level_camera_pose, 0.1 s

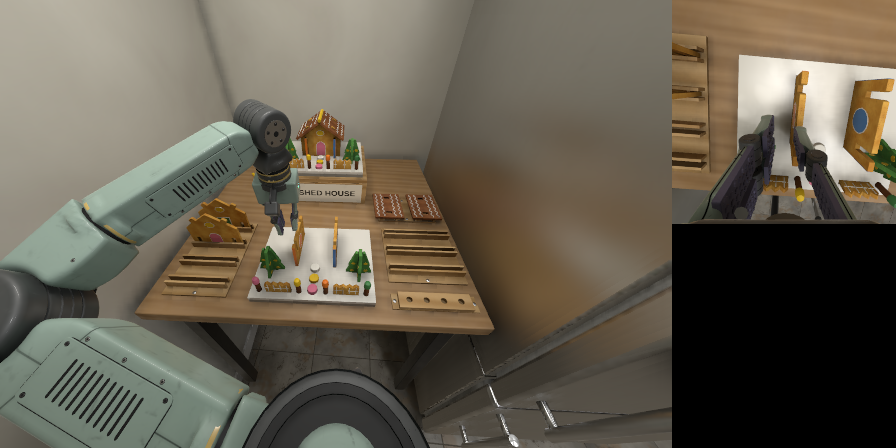R -120 377 405, 0 99 12, 100 0 4, 21. Base. Head 0 43. Camera 503, 0 68 73, 100 0 0
R470594351500599512600500504021 B500500500 E500500

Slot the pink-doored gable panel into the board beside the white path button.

R462592352499600510596498527024
